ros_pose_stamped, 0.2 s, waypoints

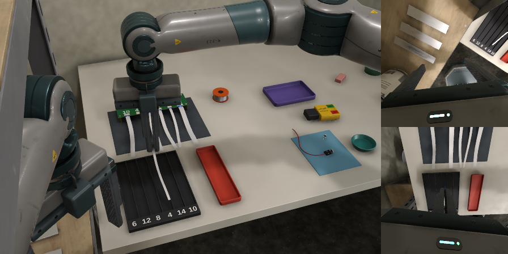R 753 -91 90, 0 0 -100, -76 -65 0, 4. L 642 204 157, 0 0 -100, 0 -100 0, 128. Camera 329 369 646, 44 -64 -63, -82 -57 -1
right_pose: {position: {x: 0.7526, y: -0.0908, z: 0.0904}, orientation: {x: 0.908, y: -0.418, z: -0.002, w: 0.001}}
right_gripper: {position: 0.0042}
left_pose: {position: {x: 0.6424, y: 0.2039, z: 0.1570}, orientation: {x: -1.000, y: -0.001, z: 0.001, w: 0.000}}
left_gripper: {position: 0.1280}

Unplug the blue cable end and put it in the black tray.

right_pose: {position: {x: 0.7534, y: -0.0911, z: 0.0769}, orientation: {x: 0.906, y: -0.424, z: -0.002, w: 0.001}}
right_gripper: {position: 0.0049}
left_pose: {position: {x: 0.6422, y: 0.2040, z: 0.1570}, orientation: {x: -1.000, y: -0.001, z: 0.001, w: 0.000}}
